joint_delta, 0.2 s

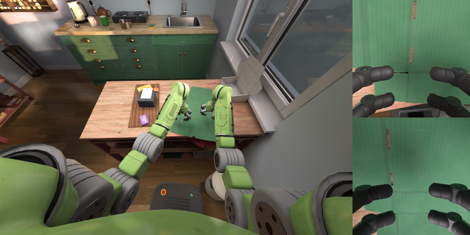R joints -2 5 47 60 139 121 55, 610 -175 861, 25 2 -97, 8 100 4, 40, tips 18 -28 131, 18 28 131, -18 28 131, -18 -28 131. L joints -20 9 56 41 136 128 -121, 561 19 855, 4 -4 -100, -9 -99 4, 40, tips 18 28 131, 18 -28 131, -18 -28 131, -18 28 131. Torso joints 678. Base. Camera 105 6 1514, 57 5 -82, 9 -100 0

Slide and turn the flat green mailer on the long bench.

R511617411430555409556501t500500500i500501500m500501500r500499500 L487664364418559428548501t500500500i500500500m500500500r500500500 B500500500
